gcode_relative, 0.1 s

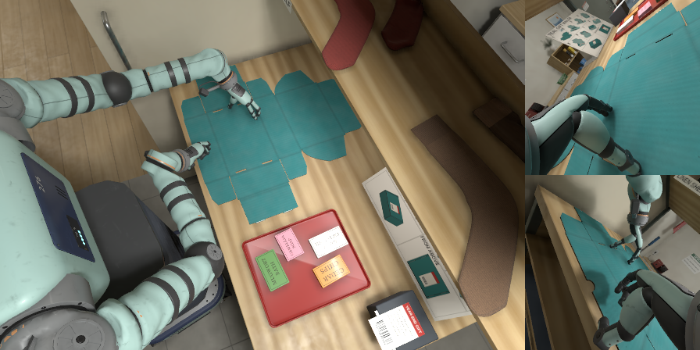R 366 157 10, 14 4 -99, 96 26 14, 30, tips 13 10 91, 13 68 92, 5 36 63. L 573 240 14, 0 0 -100, -56 83 -1, 81, tips 13 10 103, 18 -89 104, 4 -89 105. Base. Camera 281 -315 912, 23 33 -92, 85 -53 2

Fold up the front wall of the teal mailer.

T1 G91 G1 X-0.3 Y-0.1 Z0.2 A0.0 B0.0 C0.0 S29.9
T2 G91 G1 X-0.5 Y-0.4 Z-0.9
